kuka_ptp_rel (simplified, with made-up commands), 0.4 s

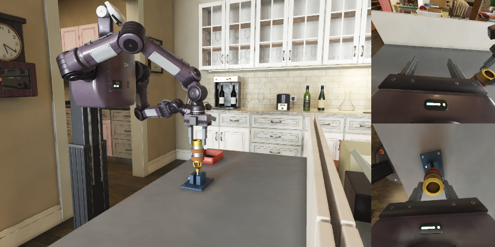R joints 110 -4 -131 76 -53 29 -93, 524 22 190, 0 0 -100, 100 -7 0, 51. L joints -25 30 -11 135 18 -37 -162, 500 232 260, 95 0 -31, 0 -100 0, 76. Torso joints 794. Base. Camera 977 -976 420, -45 88 -14, 89 45 -1

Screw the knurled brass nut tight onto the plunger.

R: PTP_REL {A1 -1.26, A2 0.58, A3 1.98, A4 -0.80, A5 -2.51, A6 -1.11, A7 7.84}
R: GRIP(46.4)
L: PTP_REL {A1 -0.05, A2 0.03, A3 0.06, A4 0.01, A5 -0.05, A6 0.03, A7 0.07}
